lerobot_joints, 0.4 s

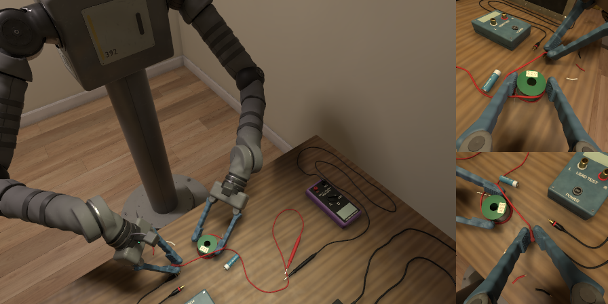R joints 32 43 -39 98 -143 73 151, 608 -217 32, 44 39 -81, 66 -75 0, 6. L joints 45 16 -62 75 -113 43 -50, 613 -112 28, 29 -80 -53, -94 -34 0, 56. Camera 924 -290 798, -51 42 -75, 64 77 -1
{"right_j1.pos": 31.6, "right_j2.pos": 42.9, "right_j3.pos": -38.7, "right_j4.pos": 98.1, "right_j5.pos": -143.3, "right_j6.pos": 73.2, "right_j7.pos": 151.1, "right_grip.pos": 5, "left_j1.pos": 44.7, "left_j2.pos": 16.5, "left_j3.pos": -62.0, "left_j4.pos": 75.1, "left_j5.pos": -113.3, "left_j6.pos": 42.6, "left_j7.pos": -49.8, "left_grip.pos": 45}

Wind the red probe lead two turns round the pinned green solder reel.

{"right_j1.pos": 43.9, "right_j2.pos": 38.3, "right_j3.pos": -43.3, "right_j4.pos": 75.9, "right_j5.pos": -124.9, "right_j6.pos": 76.7, "right_j7.pos": 116.3, "right_grip.pos": 0, "left_j1.pos": 44.6, "left_j2.pos": 16.6, "left_j3.pos": -61.9, "left_j4.pos": 75.1, "left_j5.pos": -113.5, "left_j6.pos": 42.5, "left_j7.pos": -49.7, "left_grip.pos": 44}
